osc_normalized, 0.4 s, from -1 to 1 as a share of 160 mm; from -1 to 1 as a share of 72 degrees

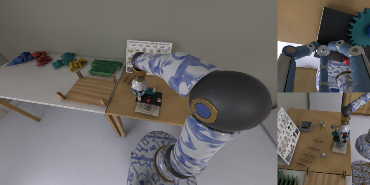R 383 198 146, 0 1 -100, -40 -92 -1, 22, tips 0 -19 147, 16 9 146, -17 10 146. Base. Camera 17 160 624, 63 7 -77, 11 -99 0

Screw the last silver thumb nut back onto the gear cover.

[0.005, -0.001, -0.004, 0.001, 0.004, -0.234, 0.68, 0.000, -0.111, 0.050, 0.133, 0.055, 0.069, -0.113, 0.086, 0.069, 0.000, 0.000, 0.000]
